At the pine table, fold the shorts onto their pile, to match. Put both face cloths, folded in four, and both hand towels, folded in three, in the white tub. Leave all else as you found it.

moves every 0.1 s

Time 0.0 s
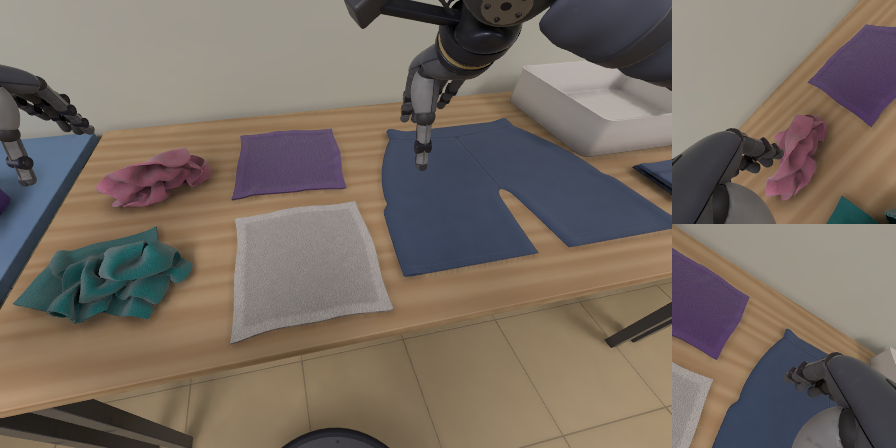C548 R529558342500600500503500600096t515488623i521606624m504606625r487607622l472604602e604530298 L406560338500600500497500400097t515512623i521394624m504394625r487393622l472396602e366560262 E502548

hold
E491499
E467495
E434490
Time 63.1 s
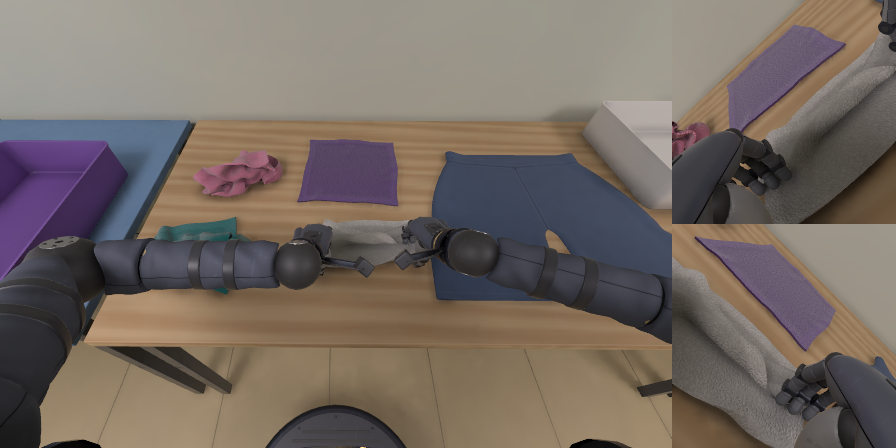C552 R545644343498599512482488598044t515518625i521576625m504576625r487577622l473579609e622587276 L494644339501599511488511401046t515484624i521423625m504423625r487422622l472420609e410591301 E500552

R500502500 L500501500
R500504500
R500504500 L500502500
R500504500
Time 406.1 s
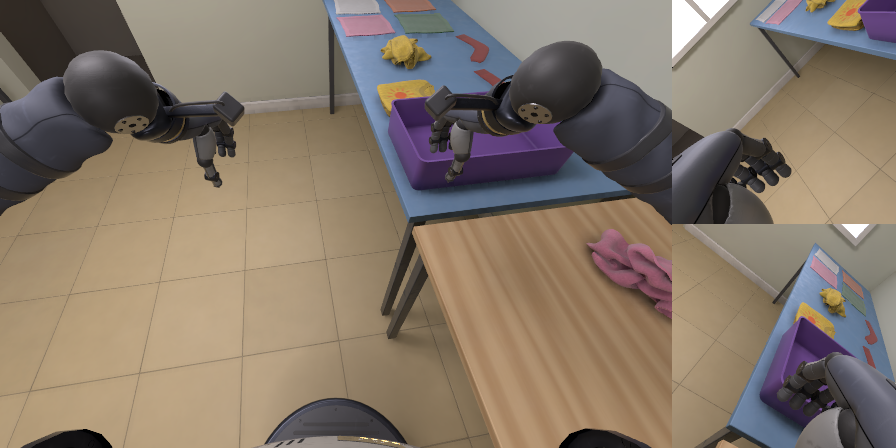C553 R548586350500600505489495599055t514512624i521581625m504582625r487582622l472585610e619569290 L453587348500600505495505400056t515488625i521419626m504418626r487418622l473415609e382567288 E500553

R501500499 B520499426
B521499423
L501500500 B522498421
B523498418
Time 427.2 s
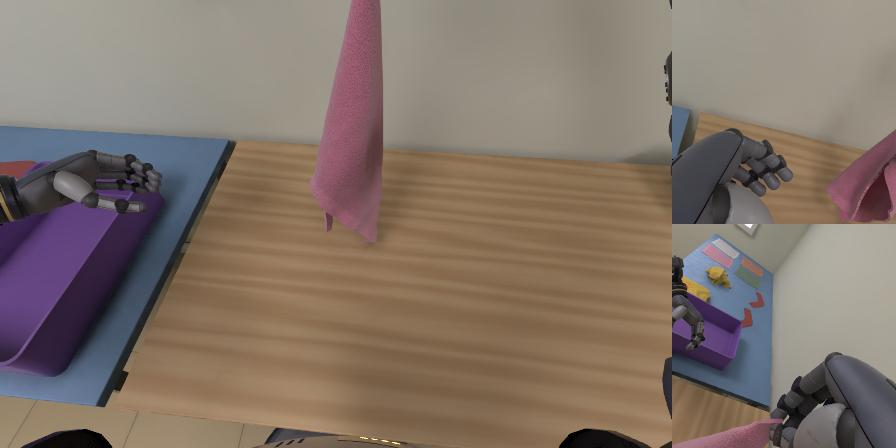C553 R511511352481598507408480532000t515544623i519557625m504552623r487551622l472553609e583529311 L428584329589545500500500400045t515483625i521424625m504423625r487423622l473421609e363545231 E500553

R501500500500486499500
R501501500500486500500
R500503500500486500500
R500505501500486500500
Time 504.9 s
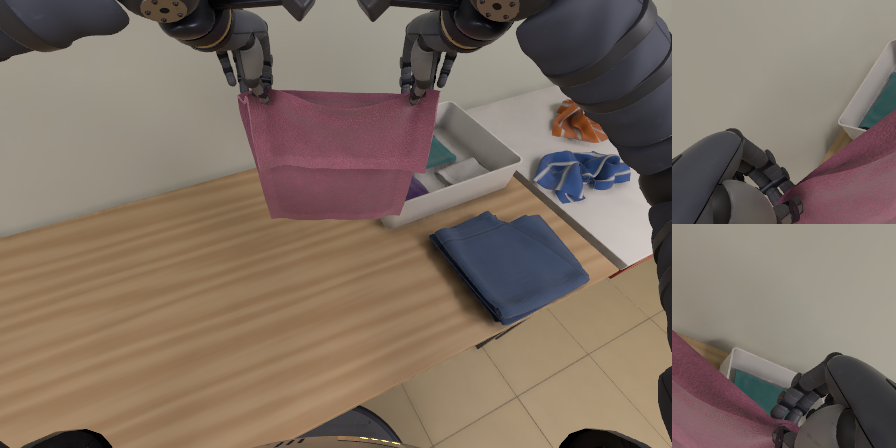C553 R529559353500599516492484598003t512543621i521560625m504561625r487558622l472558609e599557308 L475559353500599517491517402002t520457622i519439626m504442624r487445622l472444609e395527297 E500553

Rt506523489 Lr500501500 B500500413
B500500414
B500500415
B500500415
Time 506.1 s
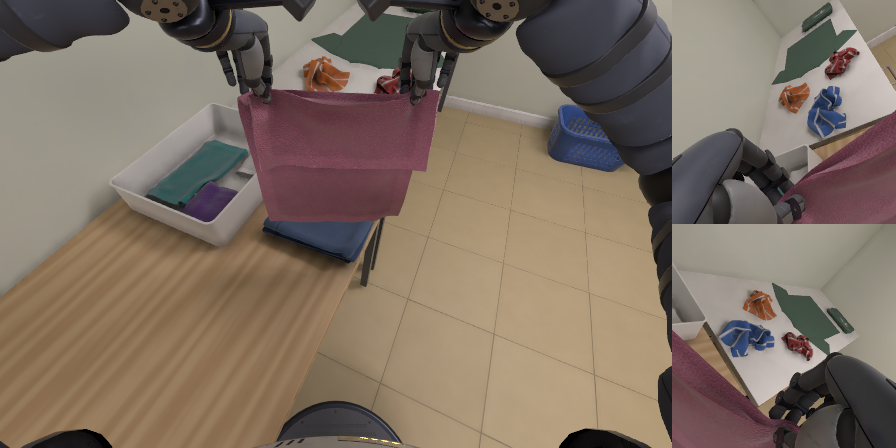C553 R529559353500599516492484598003t511543622i522558625m504561625r487559622l472558609e599557308 L475559353500599517491517402001t523457622i519439626m504444624r487446622l472444609e395527297 E500553

B500500440
Rr500496499 B500500444
R499499500 B500500449
Lt496477489 B500500454
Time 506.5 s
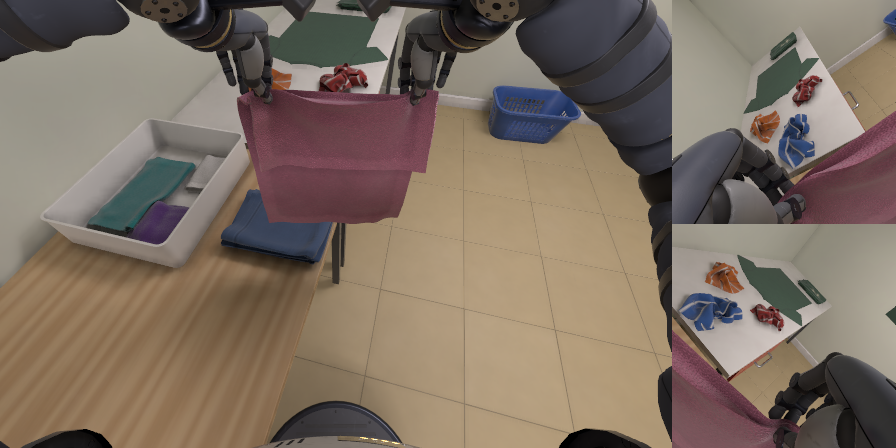C553 R529559353500599516492484598002t511543622i522558625m505561625r487558622l473557609e599557308 L474559353500599517491517402000t523457622i519439626m504444624r487446622l472444609e395527297 E500553

L498499499 B500500459
Li501520493 B500500464
Lm501505498 B500500469
L499500500l500501500 B500500474
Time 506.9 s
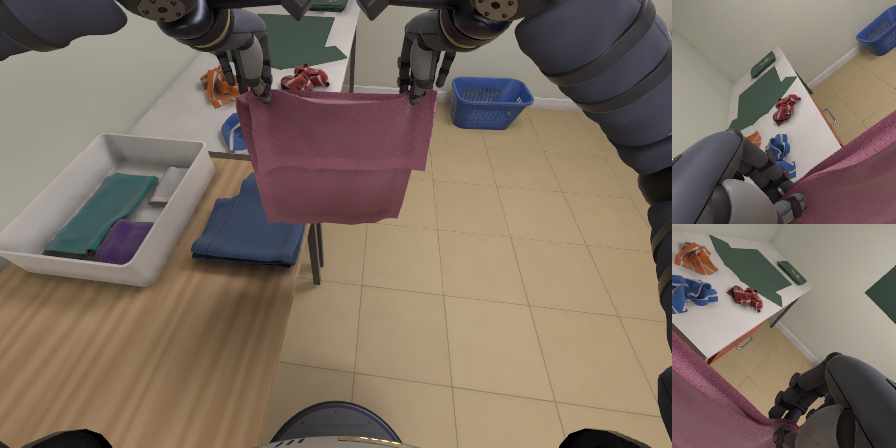C553 R529559353500599516492484598002t511543622i522558625m505561625r487558622l473557609e599557308 L474558353500599517491517402000t524456622i520438626m504444624r487446622l472444609e394527297 E500553

Lt496477488r500501500 B500500479
L499500500500499500500 B500500485
R499500500 L498500500t495476488 B500500491
B500500496
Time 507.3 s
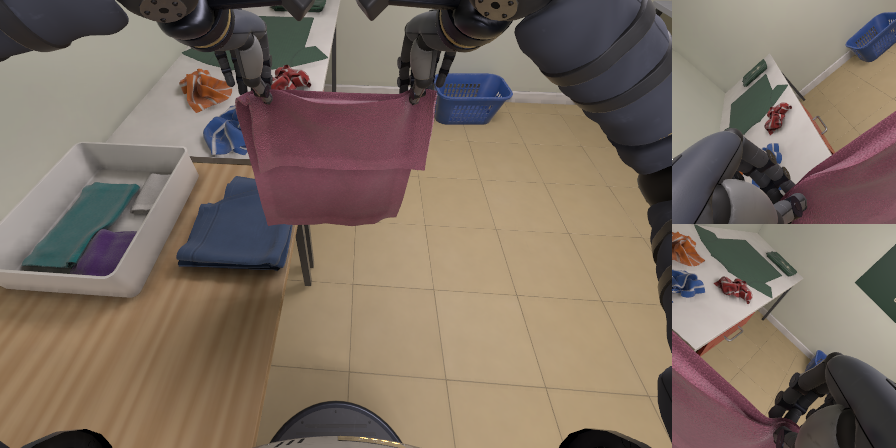C553 R528559353500599516492484598002t510543621i522558625m505561625r487558622l473557609e598557308 L474558353500599517492517402000t524456622i520439626m504444624r487447622l472445609e394527297 E500553

Li500521492 B503500499
Lm500506497 B510500500
B518500501
B526500500
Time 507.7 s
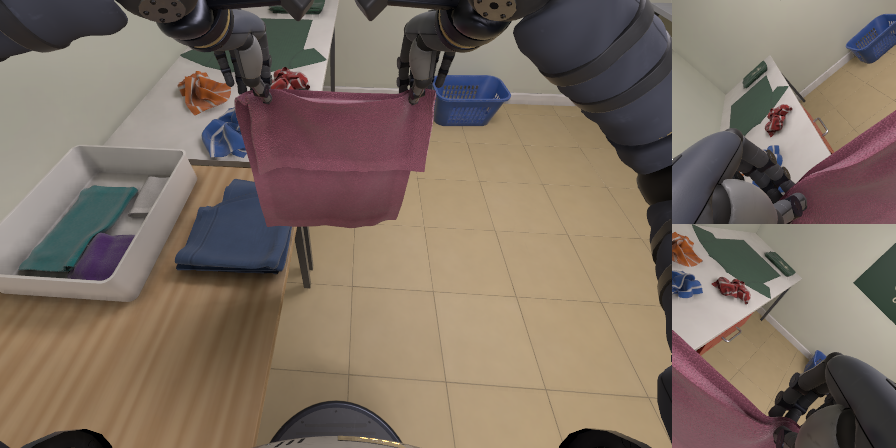C553 R528559353500599516492484598002t510543621i522558625m505561625r487558622l473557609e599557310 L474558353500598517492517402000t524456622i520438626m504444624r487447622l472445609e395527298 E500553

L500502504 B533500500
R500501503 B540500500
B546500500
B551500500
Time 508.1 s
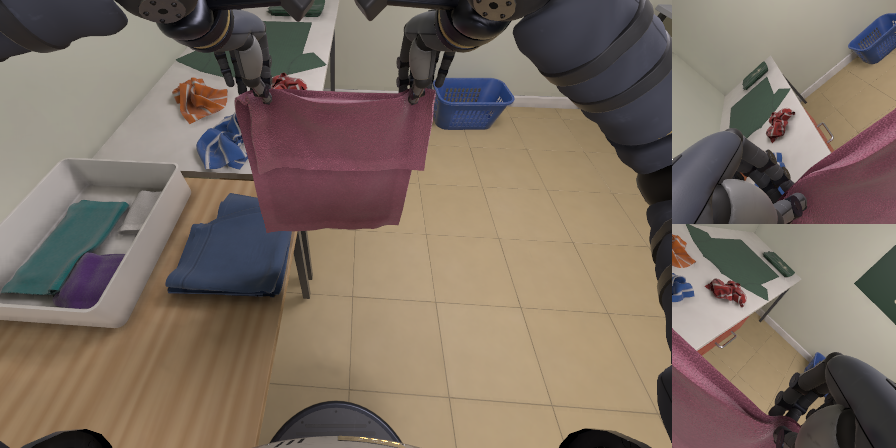C553 R528559353500599516492484598002t510543621i522558625m505561625r487558622l473557609e598557309 L474558353500599517492517402000t524456622i520438626m504444624r487447622l472445609e395527297 E500553

B556500500
B561500500
B564500500
B567500500
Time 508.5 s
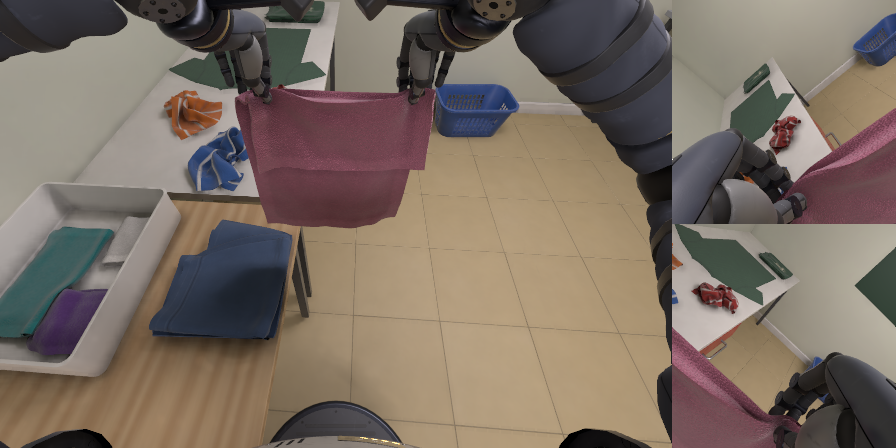C553 R528559353500599516492484598002t510543621i522558625m505561625r487558622l473557609e598557308 L474558353500599517492517402000t524456622i520438626m504444624r487447622l472445609e394527297 E500553

B569500500
B570500500
B569500500
B569500500
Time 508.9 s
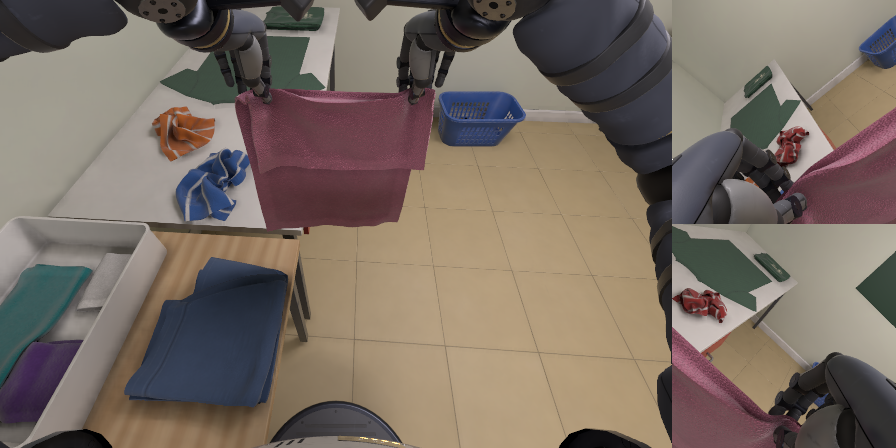C553 R528559353500599516492484598002t510543621i522558625m505561625r487558622l473557609e598557308 L474559353500599517492517402000t524456622i520438626m504444624r487447622l472445609e395527297 E500553

B567500500
B564500500
B561500500
B557500500
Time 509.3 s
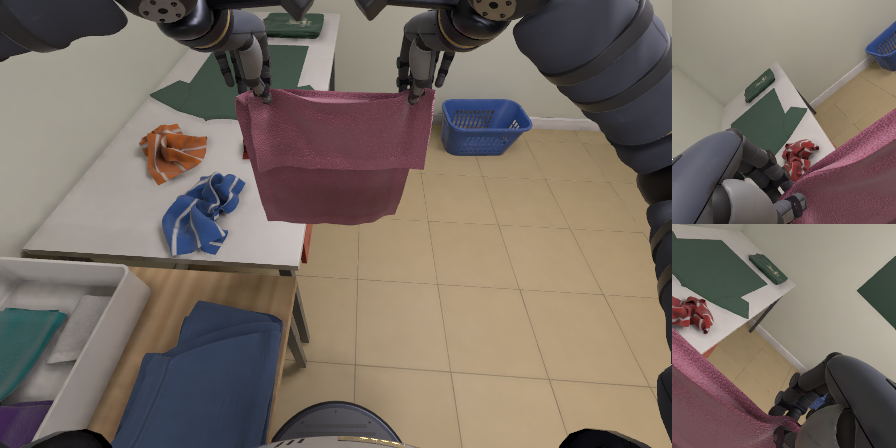C553 R528559353500599516492484598002t510543621i522558625m505561625r487558622l473557609e598557311 L474559353500599517492517402000t524456622i520438626m504444624r487447622l472445609e394527300 E500553

B552500499
B546500499
B540500500
B534500500
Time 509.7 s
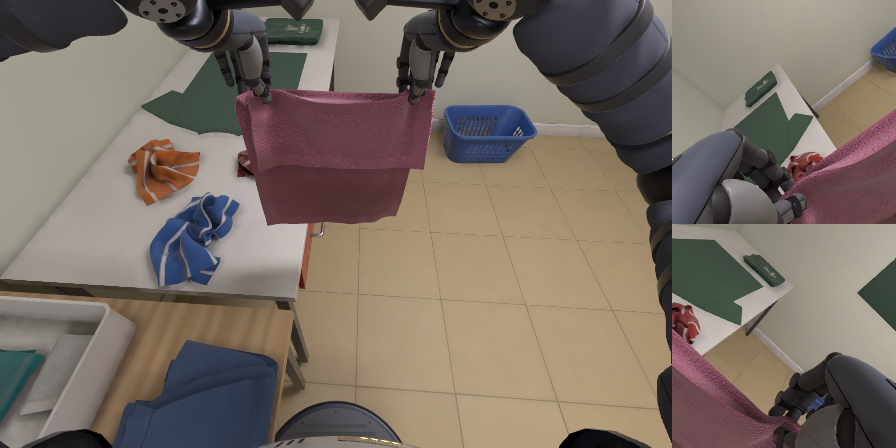C553 R528559353500599516492485598002t510543621i522558625m505561625r487558622l473557609e598557308 L474559353500599517492517402000t524456622i520438626m504444624r487447622l472445609e394527296 E500553

B526500500
B519500500
B511500500
B504500501
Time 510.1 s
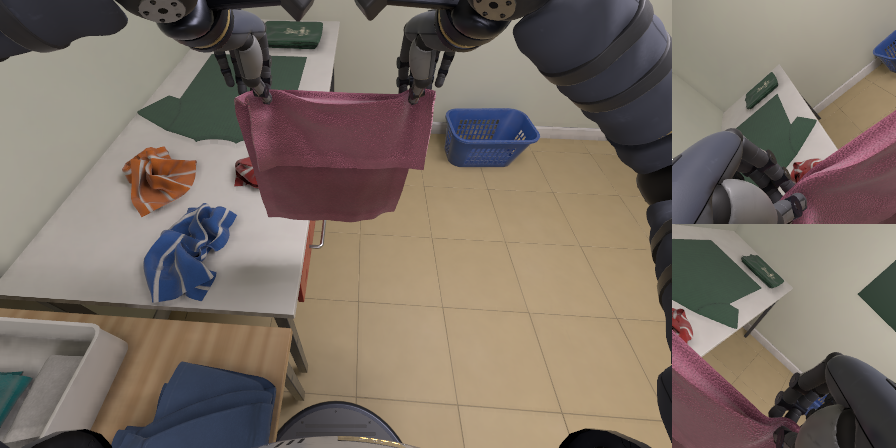C553 R528559353500599516492485599002t510543621i522558625m505561625r487558622l473557609e598557308 L474559353500599517492517402000t524456622i520438626m504444624r487447622l472445609e395527296 E500553

B500500507
B499500516
B500500527
R498500501 L497500501 B500500537
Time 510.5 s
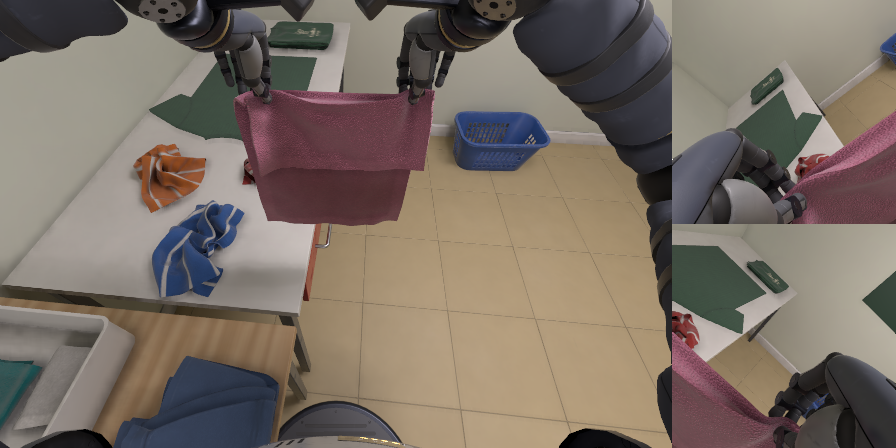C553 R528559353500599516492484598002t511543621i522558625m505561625r487558622l473557609e597557310 L474558353500599517492517402000t524456622i520438626m504444624r487447622l472445609e393527296 E500553

B500500546
R498500500 B500500553
B500500560
L499499498 B500500567
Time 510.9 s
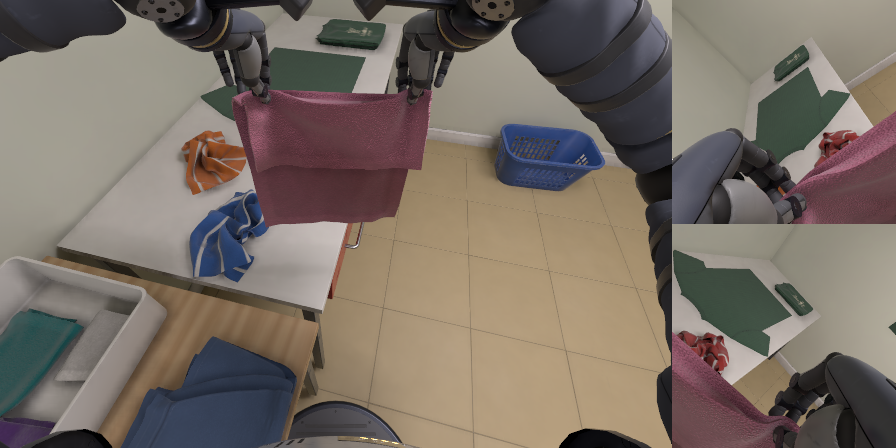C553 R528559353500599516492484598002t511543622i522558625m505561625r487558622l473557609e598557308 L474558353500599517492517402000t524456622i520438626m504444624r487447622l472445609e394527297 E500553

R499499499500499500500 B500500573
B500500576
R499500500 B500500579
Rt506523489 L499500499 B500500580
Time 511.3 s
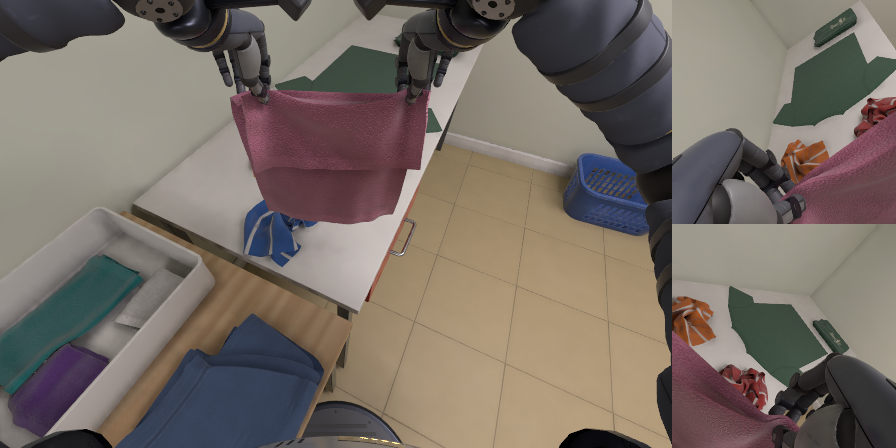C553 R528559353500599516492484598002t512543622i523558625m504561625r487557622l473557609e598557308 L474558353500599517492517402000t523456623i520438626m504443624r487447622l472445609e394527296 E500553

B500500581
B500500580
B500500578
B500500573
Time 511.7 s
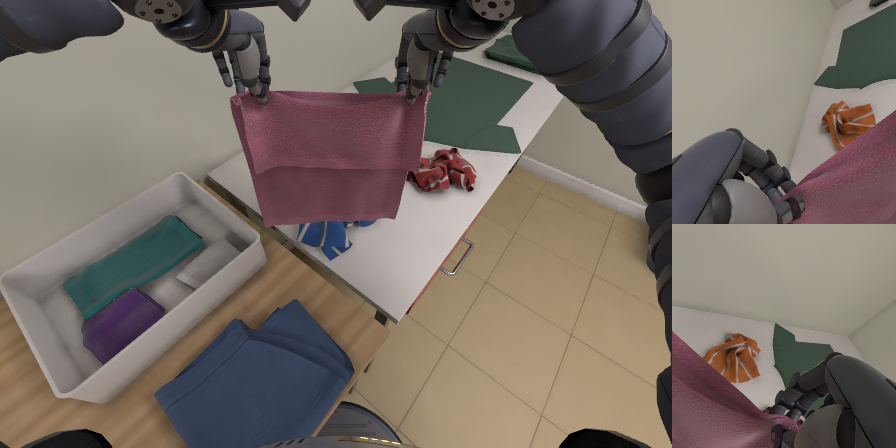C553 R528559353500599516492484598002t513543622i523559625m504561625r487556622l473557609e598557308 L473559352500599517492517402001t522456623i520438626m504443624r487447622l472445609e394527297 E500553

Ri498484494 B500500568
B500500563
B500500556
Ri497484494m500491496 B500500547
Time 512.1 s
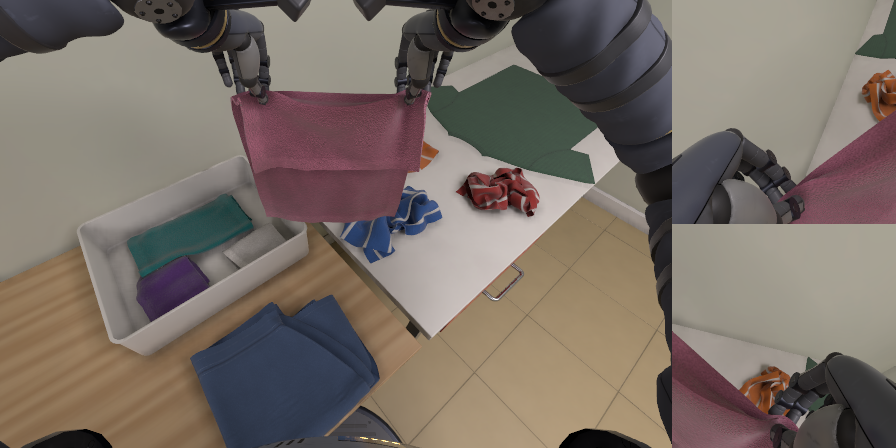C553 R528559353500599516492484598002t514543622i523559625m504561625r487555622l473557609e598557308 L473559353500599517492517402002t521456623i520438626m504442625r487447622l472445609e394527297 E500553

R502500500 L502499500 B500500538
Rt504524489 B500500529
Rr500499500l500499500 B500500520
R502499499i499483493 B500500510
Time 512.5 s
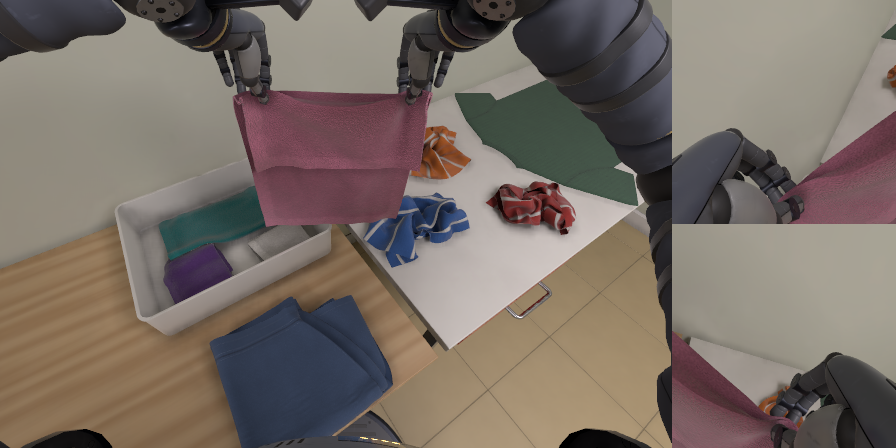C553 R528559353500599516492484598002t514543622i521560625m504561625r487555622l473557609e599557308 L474558353500599517492517402002t521456623i520438626m504442625r487447622l472445609e394527297 E500553

R502499499500501500500t505524488i499482493m501490496 L501500500
Rr500499500
L501500500
hold
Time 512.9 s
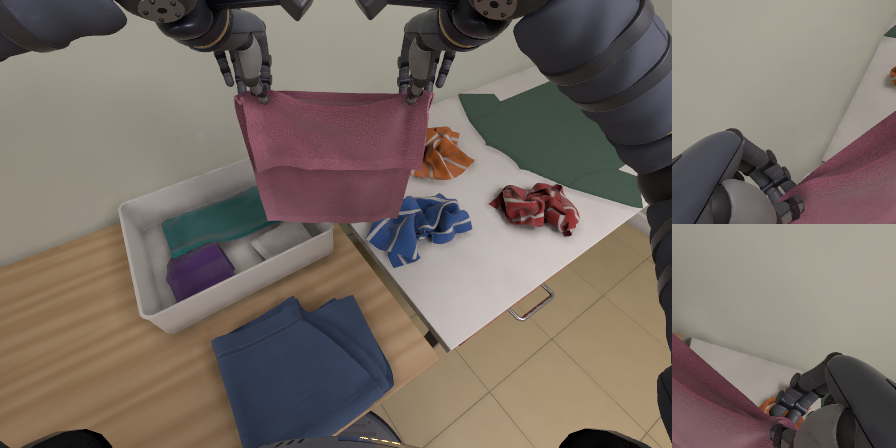C553 R528559353500599516493484598002t514543622i522560626m504561626r487555622l473556609e598557308 L474558353500599517492517402002t521456623i520438626m504442625r487447622l472445609e394527297 E500553

hold
hold
hold
hold
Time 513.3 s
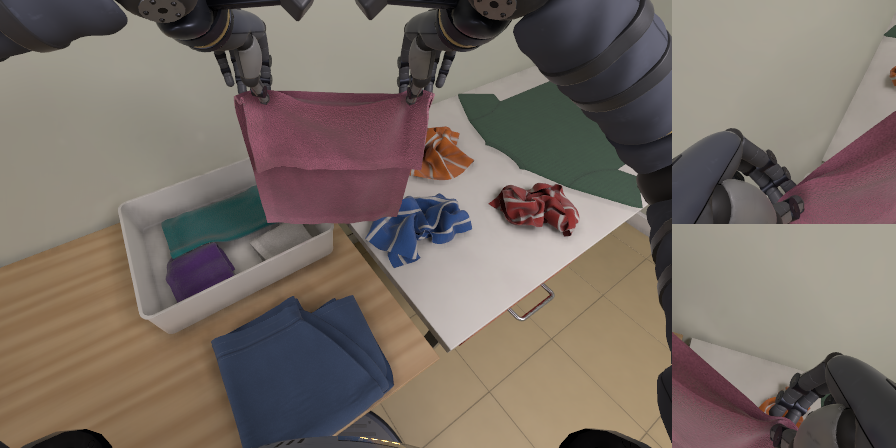C553 R528559353500599516493484598002t514543622i522560626m504561626r487555622l473556609e598557308 L474558353500599517492517402002t521456623i520438626m504442625r487447622l472445609e395527297 E500553

hold
hold
hold
hold
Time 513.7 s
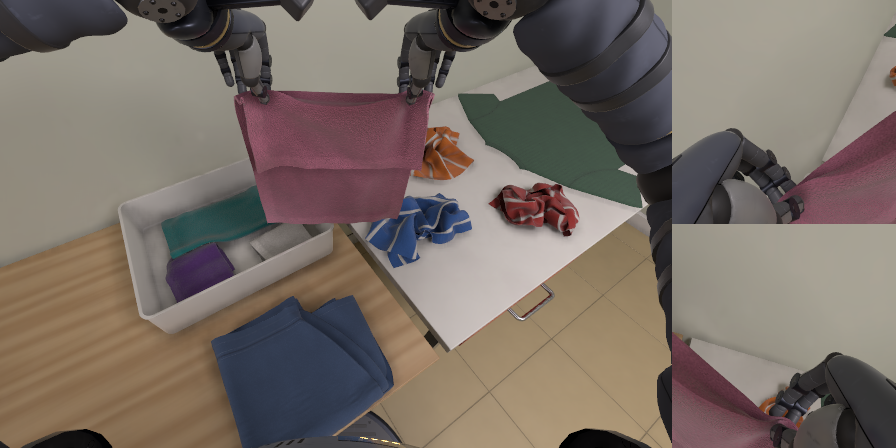C553 R528559353500599516493484598002t514543622i522560626m504561626r487555622l473556609e598557308 L474558353500599517492517402002t521456623i520438626m504442625r487447622l472445609e394527297 E500553

hold
hold
hold
hold
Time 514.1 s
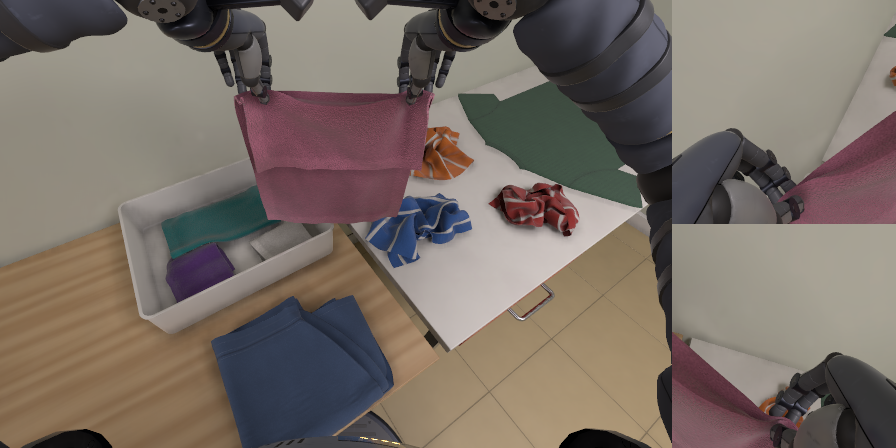C553 R528559353500599516493484598002t514543622i522560626m504561626r487555622l473556609e598557308 L474558353500599517492517402002t521456623i520438626m504442625r487447622l472445609e394527297 E500553

hold
hold
hold
hold
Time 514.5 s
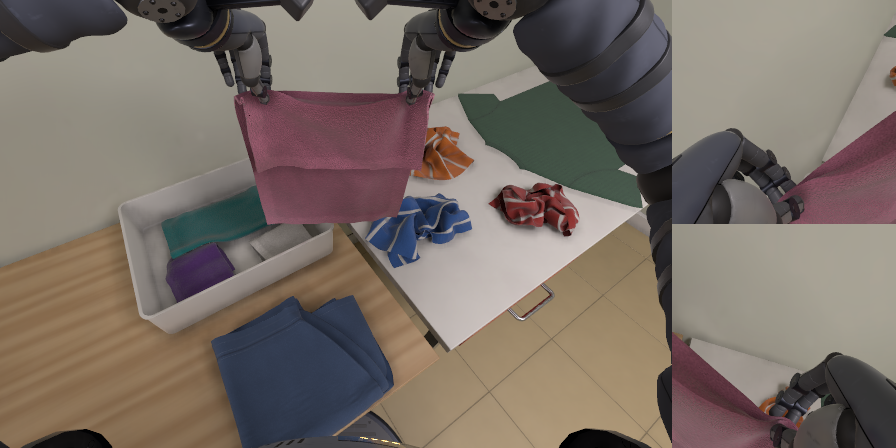C553 R528559353500599516493484598002t514543622i522560626m504561626r487555622l473556609e598557308 L474558353500599517492517402002t521456623i520438626m504442625r487447622l472445609e394527297 E500553

hold
hold
hold
hold
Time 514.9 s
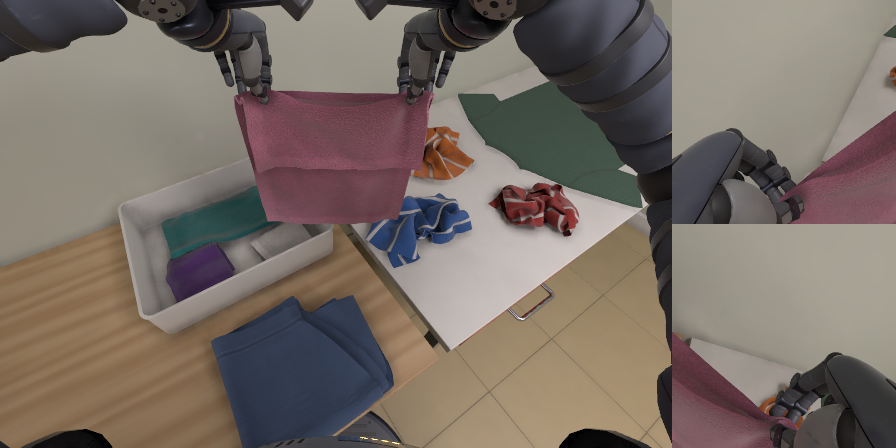C553 R528559353500599516493484598002t514543622i522560626m504561626r487555622l473556609e598557308 L474558353500599517492517402002t521456623i520438626m504442625r487447622l472445609e394527297 E500553

hold
hold
hold
hold
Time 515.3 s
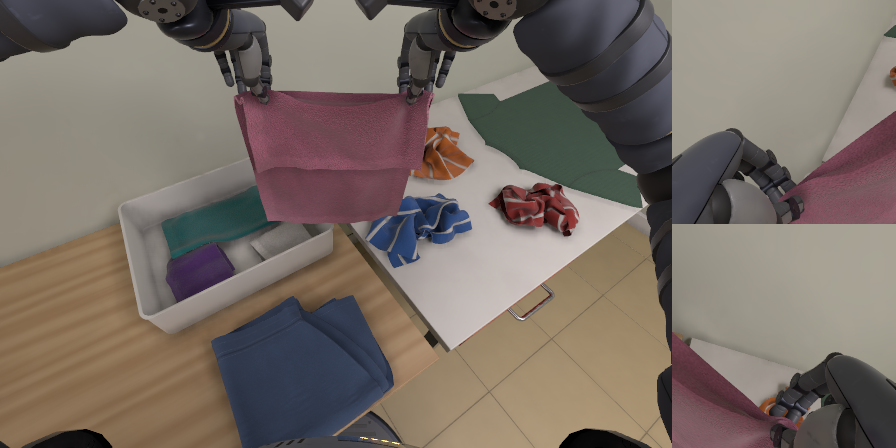C553 R528559353500599516493484598002t514543622i522560626m504561626r487555622l473556609e598557308 L474558353500599517492517402002t521456623i520438626m504442625r487447622l472445609e394527297 E500553

hold
hold
hold
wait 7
B500500502
